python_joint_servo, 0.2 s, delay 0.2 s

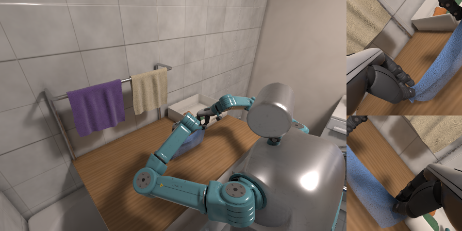R joints 99 38 -66 124 57 -93 64, 524 -105 185, 11 1 -99, 96 24 11, 2, tips 16 33 126, 20 50 125, 5 50 126. L joints 89 29 -55 122 51 -101 56, 524 81 185, 11 -2 -99, -95 29 -11, 2, tips 15 -33 125, 23 -49 125, 4 -51 125. Torso joints 185. Base. Camera 4 574 762, 64 -57 -51, -67 -74 -1
right.servo_j([1.728, 0.667, -1.158, 2.167, 0.996, -1.624, 1.115])
right.gripper.move(0.002)
right.move_thumb(0.016, 0.033, 0.126)
right.move_index(0.020, 0.050, 0.125)
right.move_middle(0.005, 0.050, 0.126)
left.servo_j([1.550, 0.513, -0.956, 2.130, 0.884, -1.768, 0.980])
left.gripper.move(0.002)
left.move_thumb(0.015, -0.033, 0.125)
left.move_index(0.023, -0.049, 0.125)
left.move_middle(0.004, -0.051, 0.125)
torso.move(0.185)
base.move(0.000, 0.000, 0.000)

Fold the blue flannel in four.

right.servo_j([1.840, 0.635, -1.098, 2.220, 1.202, -1.749, 1.200])
right.gripper.move(0.000)
right.move_thumb(0.017, 0.049, 0.121)
right.move_index(0.020, 0.045, 0.123)
right.move_middle(0.005, 0.044, 0.123)
left.servo_j([1.771, 0.567, -1.023, 2.198, 1.157, -1.812, 1.158])
left.gripper.move(0.000)
left.move_thumb(0.016, -0.046, 0.121)
left.move_index(0.021, -0.040, 0.122)
left.move_middle(0.004, -0.048, 0.123)
